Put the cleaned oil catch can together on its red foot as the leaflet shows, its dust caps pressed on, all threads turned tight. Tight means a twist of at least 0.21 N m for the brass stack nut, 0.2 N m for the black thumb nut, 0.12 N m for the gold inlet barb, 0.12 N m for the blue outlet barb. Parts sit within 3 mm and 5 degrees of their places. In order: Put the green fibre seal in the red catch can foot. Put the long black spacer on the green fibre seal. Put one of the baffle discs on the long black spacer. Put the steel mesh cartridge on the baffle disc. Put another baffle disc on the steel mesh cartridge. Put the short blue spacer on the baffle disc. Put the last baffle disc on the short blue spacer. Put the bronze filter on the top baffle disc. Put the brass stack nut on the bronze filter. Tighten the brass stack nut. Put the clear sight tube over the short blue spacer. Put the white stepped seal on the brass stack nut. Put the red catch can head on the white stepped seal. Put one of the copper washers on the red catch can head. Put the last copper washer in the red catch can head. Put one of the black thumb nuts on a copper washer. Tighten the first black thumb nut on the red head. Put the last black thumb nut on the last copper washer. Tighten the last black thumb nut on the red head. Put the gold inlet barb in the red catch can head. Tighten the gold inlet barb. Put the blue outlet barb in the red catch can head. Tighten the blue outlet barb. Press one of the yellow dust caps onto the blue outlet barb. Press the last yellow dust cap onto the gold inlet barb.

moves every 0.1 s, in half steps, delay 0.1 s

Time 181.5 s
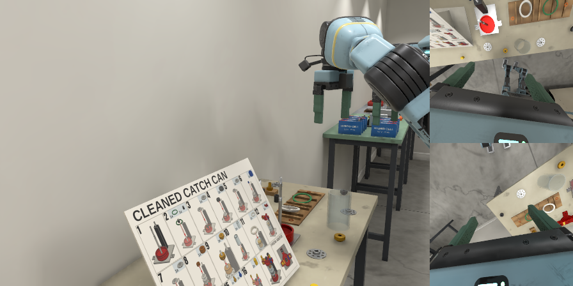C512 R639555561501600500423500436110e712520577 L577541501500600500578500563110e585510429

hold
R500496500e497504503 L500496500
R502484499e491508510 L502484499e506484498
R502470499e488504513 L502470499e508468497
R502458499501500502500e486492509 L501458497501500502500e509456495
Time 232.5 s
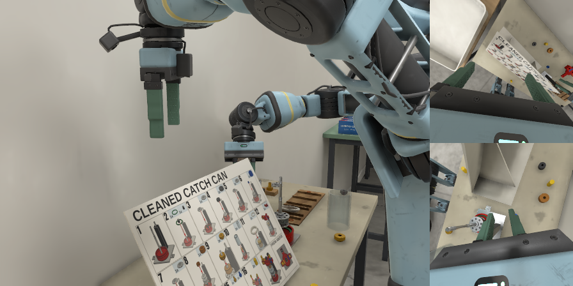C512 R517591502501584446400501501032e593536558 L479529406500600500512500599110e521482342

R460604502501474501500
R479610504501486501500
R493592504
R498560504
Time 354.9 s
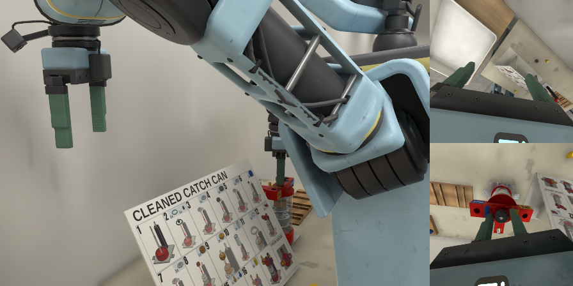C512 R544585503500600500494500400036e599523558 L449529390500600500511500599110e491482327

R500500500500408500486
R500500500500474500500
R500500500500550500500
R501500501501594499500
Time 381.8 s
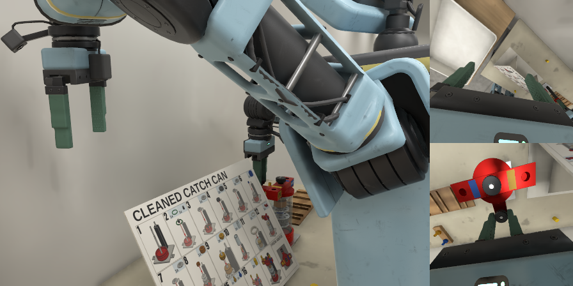C512 R530588511501600500452500412026e593533557 L449529390500600500511500599110e492482327

R500500500500616500500
R500500500501616501500e501498501
R500500500501616501500
R500500500500614500500
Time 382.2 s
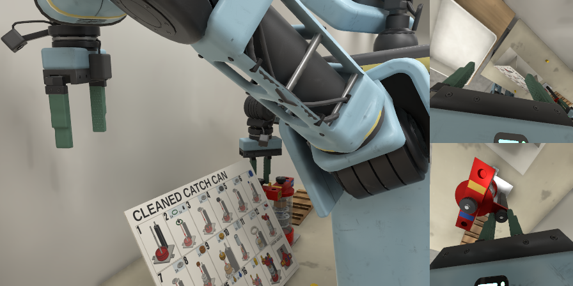C512 R531588511500600500401501489026e593534557 L449529390500600500511500599110e492482327

R500500500499614501500
R500500500500616500500e501500499
R500500500500618500500
R500500500500616500500
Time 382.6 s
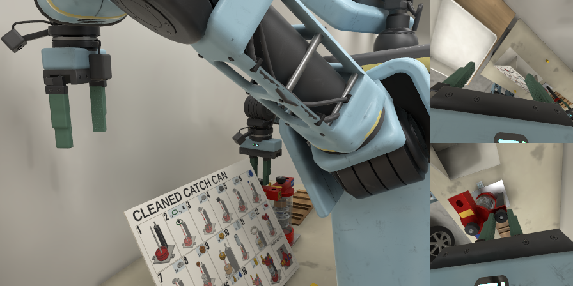C512 R531588511501600500419501559026e593535557 L450529390500600500511500599110e492482327

R500500500500614500500
R500500500500616500500e499498501
R500500500500616500500
R500500500500618500500
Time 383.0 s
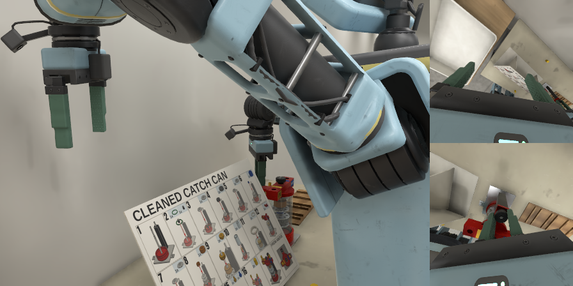C512 R531588511501600500502500600026e593535556 L449529390500600500511500599110e492482327

R500500500500616500500
R500500500500616500500
R500500500500616500500e500498500
R500500500500616500500
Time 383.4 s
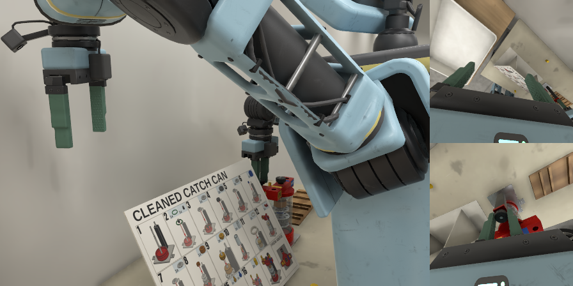C512 R531588511501600500577500564026e593536556 L449529390500600500512500599110e492482327

R500500500500616500500
R500500500500616500500
R500500500500610500500
R500500500500598500500e500498500
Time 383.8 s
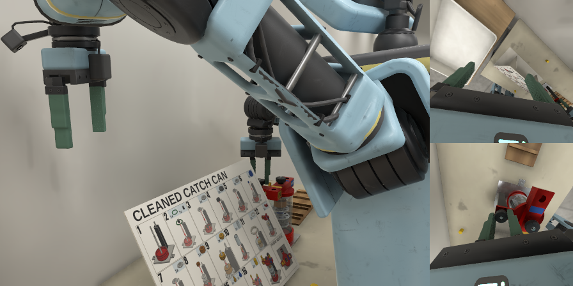C512 R531589511501600500599499485026e593537556 L449529390500600500511500599110e492482327

R500500500500564500500
R500500500500528500500
hold
hold
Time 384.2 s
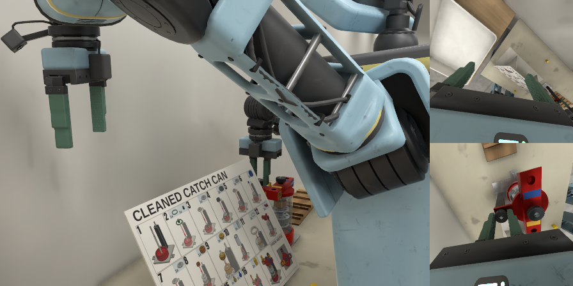C512 R530589511500600500586499449026e593537556 L449529390500600500511500599110e492482327

R500500500500460500510
R500500500500420500500
R500500500500396500500
R500500500500388500500e500494500
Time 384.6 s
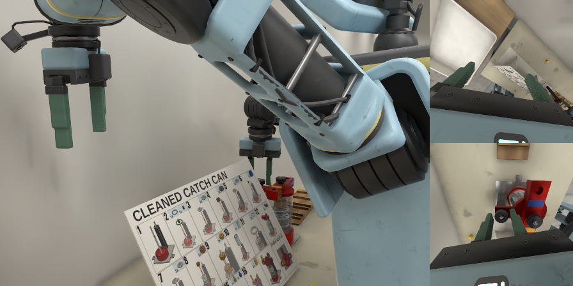C512 R531589511501600500597499475036e593537556 L449529390500600500511500599110e492482327

R500500500500384500500
R500500500500386500500
R500500500500386500500
R500500500501386501500e501494501
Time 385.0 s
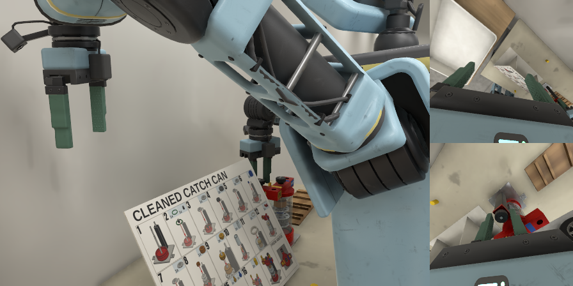C512 R531589511501600500577499563036e593536556 L449529390500600500511500599110e492482327

R500500500500384500500
R500500500500384500500
R500500500500384500500
R500500500500386500500
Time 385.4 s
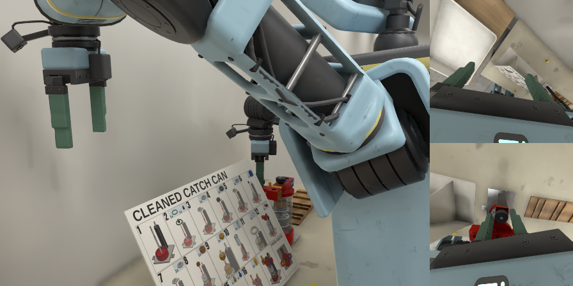C512 R531589511500600500503500600036e593535556 L449529390500600500511500599110e492482327

R500500500500384500500e500492500
R500500500500384500500
R500498500500384500500
R500500500500386500500
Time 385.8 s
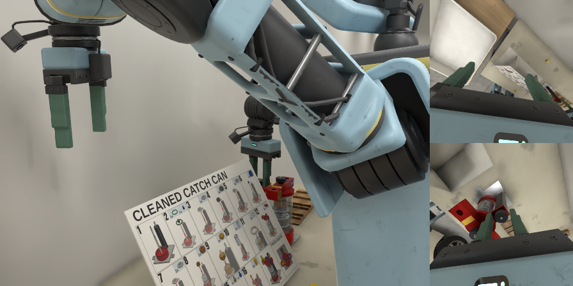C512 R531589511500600500427500568036e593535556 L450529390500600500511500599110e492482327

R500500500500384500500
R500500500500386500500e499492501
R500500500500386500500
R500500500500384500500
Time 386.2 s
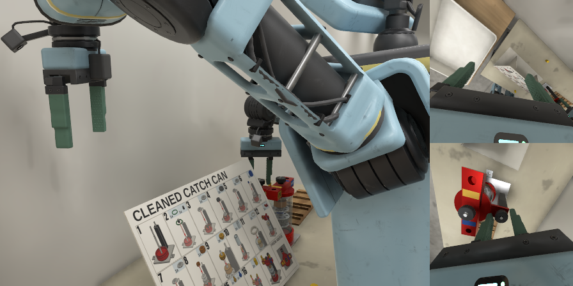C512 R530589511500600500400500491036e593534557 L449529390500600500512500599110e492482327

R500498500500384500500
R500500500501384499500
R500502500501384499500e499494499
R500500500500386500500
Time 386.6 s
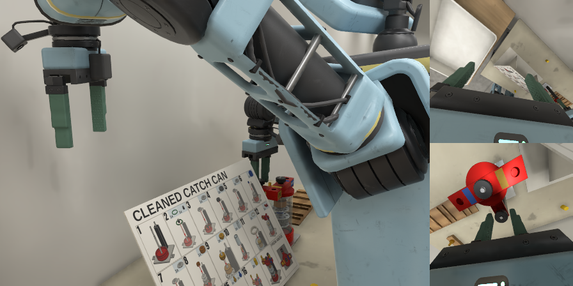C512 R531589511501600500442500419036e593534557 L450529390500600500512500599110e492482327

R500498500500386500500
R500502500500392500500
R500500500500406500486
R500500500500472500500
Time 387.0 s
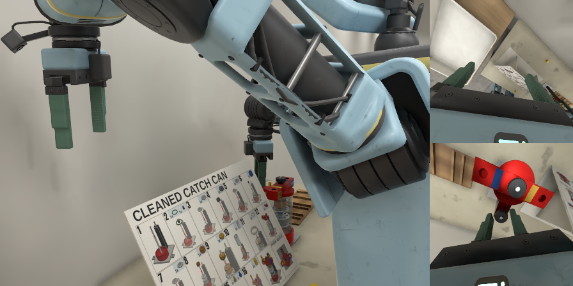C512 R530589511500600500518500402036e593534556 L449529390500600500511500599110e492482327

R500500500500548500500e499494501
R500500500500594500500
R500500500500610500500
R500500500500616500500
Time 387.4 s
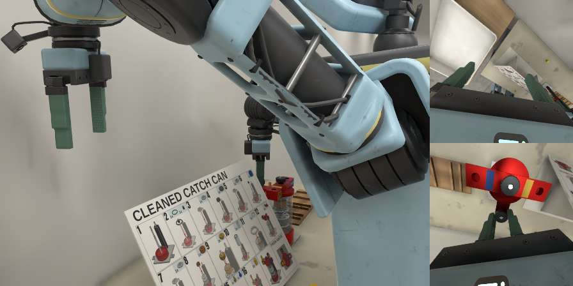C512 R531588511500600500482500402026e593533557 L449529390500600500511500599110e491482327

R500500500500616500500
R500500500500616500500e500498500
R500500500500616500500
R500500500500616500500
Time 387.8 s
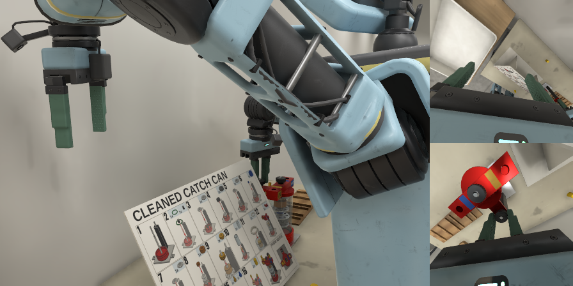C512 R531588511501600500414501449026e593534557 L450529390500600500512500599110e492482327

R500500500500616500500
R500500500500616500500
R500500500500616500500e500498500
R500500500500616500500
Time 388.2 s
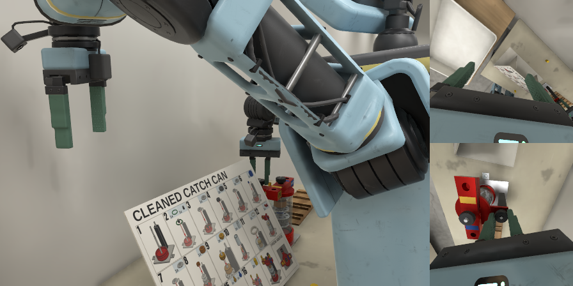C512 R531589511501600500402501520026e593535557 L449529390500600500511500599110e492482327

R500500500500616500500
R500500500500616500500
R500500500500616500500e500500500
R500500500501616501500
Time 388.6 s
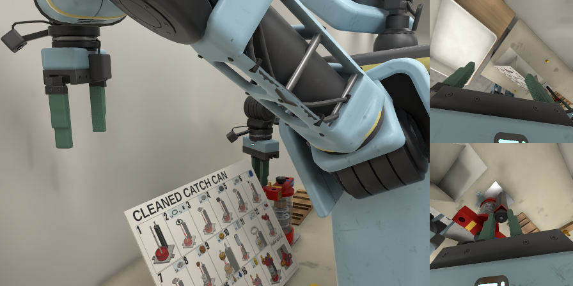C512 R531589511501600500451501587026e593535557 L449529390500600500511500599110e492482327

R500500500501616501500
R500500500500616500500
R500500500500616500500e500498500
R500500500500614500500
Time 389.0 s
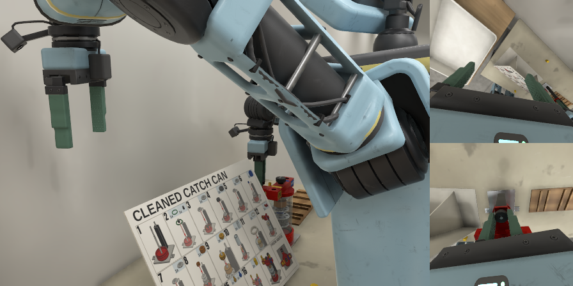C512 R531589511501600500543500590026e593536556 L449529390500600500512500599110e492482327

R500500500500616500500
R500500500500616500500
R500500500500618500500
R500500500500616500500e500498500
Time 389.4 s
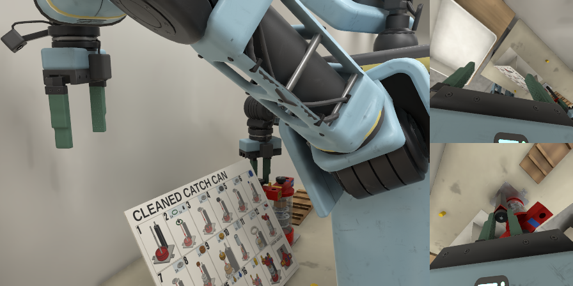C512 R531589511501600500596499527026e593536556 L449529390500600500511500599110e492482327

R500500500500608500500
R500500500500596500510
R500500500500542500500
R500500500500478500500
